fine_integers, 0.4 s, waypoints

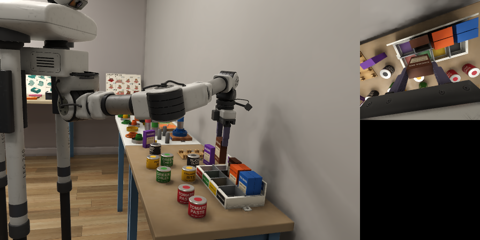R 736 126 170, 0 1 -100, 25 -97 -1, 59. Base. Camera 621 -958 452, -4 98 -20, 100 6 6
73570,12633,16959,-31105,-3907,53,5903,0,0,0

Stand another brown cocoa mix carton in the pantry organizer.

73927,11304,15477,-30954,-5154,152,5729,-11,10,1
